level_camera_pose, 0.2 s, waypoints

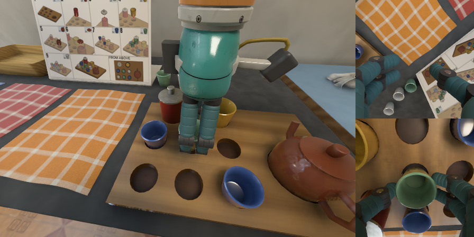R 29 164 134, -1 100 0, -14 0 -99, 42, tips 0 -29 145, 12 29 146, -12 30 146. L -231 -45 274, 0 100 2, -61 -1 79, 38, tips 0 28 146, 12 -27 147, -12 -27 147. Base. Head 9 46. Camera 1035, 0 72 70, 100 0 0
R507541284499600500486500401042t500500500i500500500m500500500 L442489318500600502439499579038t500500500i500500500m500500500 B500500500 E500500

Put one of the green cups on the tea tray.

R507542284499600500486500401027t500511498i500491498m500492498 Li500499501
